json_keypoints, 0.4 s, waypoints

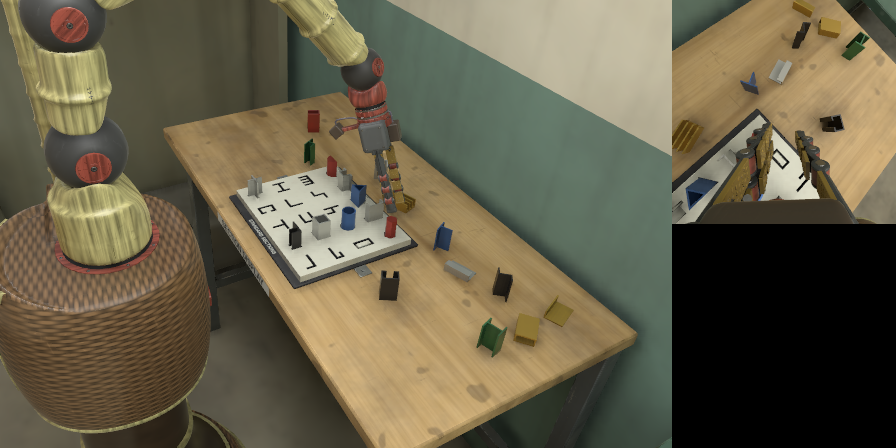R 597 -35 149, 18 -31 -93, -55 -82 16, 32. Base. Camera 70 -939 876, 32 72 -61, 93 -37 4
{"arm": {"points": [575.3, 2.5, 261.6, 611.4, -13.2, 145.2, 582.4, -55.9, 153.7]}, "base": [0.0, 0.0, 0.000]}

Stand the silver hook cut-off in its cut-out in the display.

{"arm": {"points": [643.5, -23.5, 208.3, 697.2, -72.5, 109.3, 652.2, -99.0, 111.8]}}
